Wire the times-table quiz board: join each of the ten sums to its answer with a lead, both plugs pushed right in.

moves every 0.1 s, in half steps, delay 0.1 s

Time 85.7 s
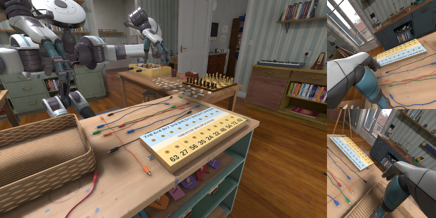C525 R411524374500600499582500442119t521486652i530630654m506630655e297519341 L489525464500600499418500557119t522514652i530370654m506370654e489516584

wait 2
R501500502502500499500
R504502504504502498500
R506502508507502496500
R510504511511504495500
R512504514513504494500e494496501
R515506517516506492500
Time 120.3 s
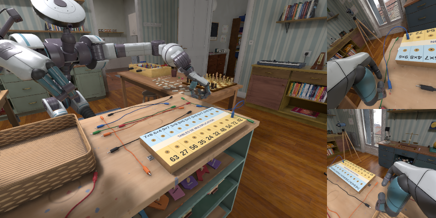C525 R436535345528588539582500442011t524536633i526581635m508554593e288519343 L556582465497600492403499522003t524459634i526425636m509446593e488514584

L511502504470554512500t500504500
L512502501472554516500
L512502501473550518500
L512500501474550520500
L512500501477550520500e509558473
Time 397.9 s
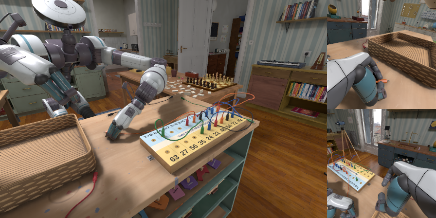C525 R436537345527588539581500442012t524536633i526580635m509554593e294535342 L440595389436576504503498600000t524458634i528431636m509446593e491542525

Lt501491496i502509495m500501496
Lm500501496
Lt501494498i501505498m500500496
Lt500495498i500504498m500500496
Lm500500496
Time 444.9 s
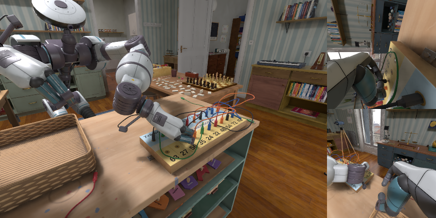C525 R435539343528588539581500441011t524536633i526581635m509554592e284506344 L522579362566561545440506580000t524456633i527431635m509444578e466510468

L503516501
L500518500e504520503
L500514500
L501512502500500500500
L503510501
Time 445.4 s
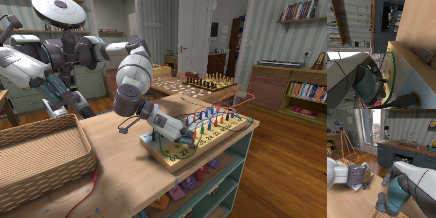C525 R435539343528588539581500441011t524536633i526581635m509554592e284506344 L522581362566561545440506580000t523456633i527430636m509444578e466512468

hold
hold
hold
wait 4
L502502499t502495498i501506496
L503498501t500499500i500501500
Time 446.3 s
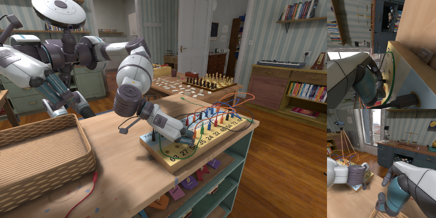C525 R435539343528588539581500441011t524536633i526581635m509554592e284506344 L522581362566561545440506580000t523456633i527430636m509444578e466512468

L504492503t500501500i500499500
L505484506
L508480507t500502500i500498500
L508478507
Lt500504500i500496500
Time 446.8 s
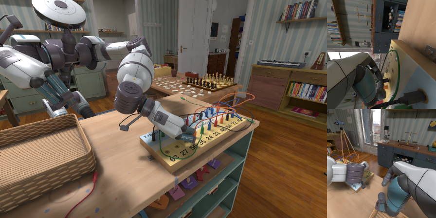C525 R435539343528588539581500441011t524536633i526581635m509554592e284506344 L523578363566561545440506580001t523458633i527429636m509444578e467510470

L503496501t500503500i499495500m500501503
Lt500501500m500500507
Lt501500500m500499508
Lt501499500m500500508
Lt501495500i501504499m500501509
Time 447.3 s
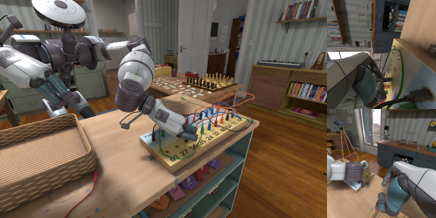C525 R435539343528588539581500441011t524536633i526581635m509554592e284506344 L524577363566561545440506580005t524460633i526424636m509444587e467510470

Lt501494500i501506499
L500502500t500495500
Lt500497500i500505500
Lt500502500i500504500
Li500501500
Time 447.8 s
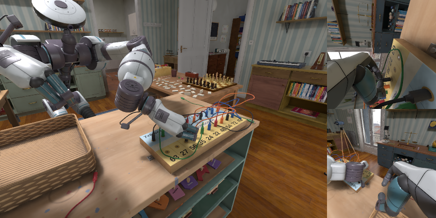C525 R435539343528588539581500441011t524536633i526581635m509554592e284506344 L524577364566561545440506580000t524455633i527430635m509446593e467510470

Lt501497498i501503498m500500498
Lt501491496i501507496m500501496
Lt502487494i502510494
Li502510494m500500496
Lt502487494i502512494m500500496
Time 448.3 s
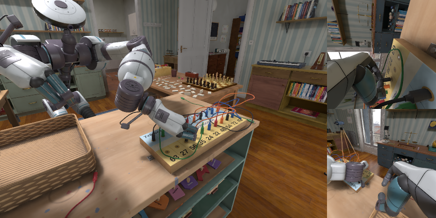C525 R435539343528588539581500441011t524536633i526581635m509554592e284506344 L524577364566561545440506580000t524455633i527431634m509446589e467510470

L500502500t502486494m500500496
L500504500t502486493m500500496
L500508500t503485493i503513493m500500496
L500516500m500500496
L500524500i502514492m500500496
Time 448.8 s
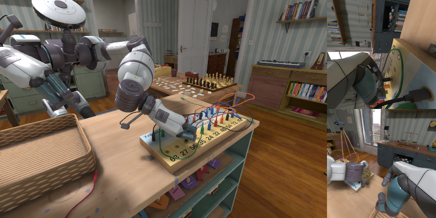C525 R435538343528588539581500441011t524536633i526581635m509554592e284506344 L524577364566561545440507580000t524454634i533431636m509446583e467510470

L498534501t502485492
L499538503i495514492m500499498
L498536505
Li492513492m500498498
hold
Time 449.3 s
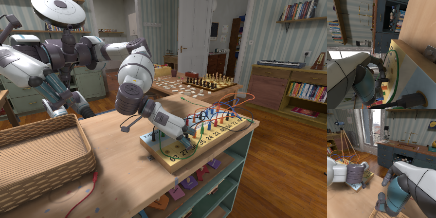C525 R435538343528588539581500441011t524536633i526581635m509554592e284506344 L523580363566561544440508579000t517451630i538431637m509445579e467513470

hold
hold
hold
hold
hold
L509524509
